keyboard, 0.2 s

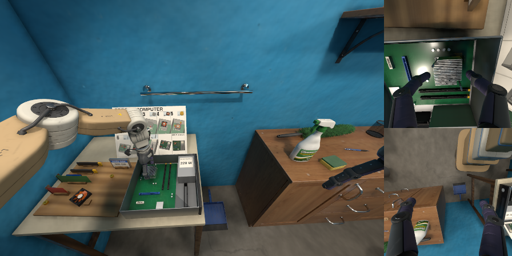R 393 285 149, 0 100 0, -99 0 11, 126, tips 0 -74 146, 0 74 147. L -213 559 390, 0 100 0, -5 0 100, 72, tips 0 45 146, 0 -44 146. Base. Camera 1394, 0 61 80, 100 0 0

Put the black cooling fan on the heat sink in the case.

L> a9 r31 s4 e1 z2
